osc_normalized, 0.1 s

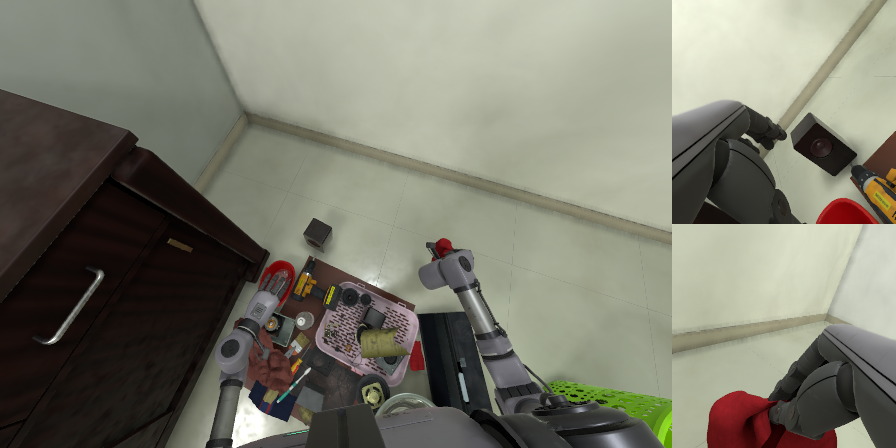R 351 -461 302, 36 -27 -89, -5 -96 27, 0, tips 14 39 124, 21 50 126, 5 49 126, -11 47 122, -28 49 109. L 300 188 280, 42 -6 -91, -69 63 -36, 96, tips 15 12 123, 26 -105 124, 5 -106 125, -16 -106 122, -40 -102 103. Base. Head -9 69. Camera 216 -9 1104, 36 -6 -93, -15 -99 0

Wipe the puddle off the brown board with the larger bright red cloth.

[0.000, 0.000, 0.000, 0.000, 0.000, 0.000, 0.99, 0.000, 0.000, 0.000, 0.000, 0.000, 0.000, 0.000, 0.000, 0.000, 0.000, 0.000, 0.000, 0.000, 0.000, 0.000, 0.000, 0.000, 0.000, 0.000, 0.000, 0.000, -1.00, 0.000, 0.000, 0.000, 0.000, 0.000, 0.000, 0.000, 0.000, 0.000, 0.000, 0.000, 0.000, 0.000, 0.000, 0.000, -0.132, 0.115, 0.002, 0.000, 0.000]
